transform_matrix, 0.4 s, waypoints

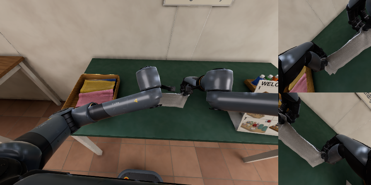R 512 -208 182, 0 0 -100, 99 13 0, 1, tips 18 43 121, 25 61 125, 6 60 125, -13 54 121. L 503 -29 182, -1 0 -100, -100 7 1, 0, tips 18 -45 120, 25 -61 124, 6 -60 124, -13 -55 121. Base. Head 4 50. Camera 127 5 629, 64 5 -77, 7 -100 0
right matrix: -0.128 0.992 0.004 0.512 0.992 0.128 0.002 -0.208 0.001 0.004 -1.000 0.182; gripper: 0.001; thumb: 0.018 0.043 0.121; index: 0.025 0.061 0.125; middle: 0.006 0.060 0.125; ring: -0.013 0.054 0.121
left matrix: -0.075 -0.997 -0.007 0.503 -0.997 0.075 0.005 -0.029 -0.004 0.007 -1.000 0.182; gripper: 0.000; thumb: 0.018 -0.045 0.120; index: 0.025 -0.061 0.124; middle: 0.006 -0.060 0.124; ring: -0.013 -0.055 0.121
base: 0.000 0.000 0.000
head: 0.072 0.873

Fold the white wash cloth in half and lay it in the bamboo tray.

right matrix: -0.138 0.990 0.010 0.513 0.990 0.138 0.009 -0.160 0.008 0.011 -1.000 0.190; gripper: 0.000; thumb: 0.021 0.067 0.109; index: 0.023 0.042 0.117; middle: 0.006 0.049 0.120
left matrix: -0.082 -0.997 -0.006 0.502 -0.997 0.082 0.003 0.019 -0.003 0.006 -1.000 0.190; thumb: 0.021 -0.065 0.110; index: 0.024 -0.044 0.118; middle: 0.006 -0.051 0.120
head: 0.073 0.873
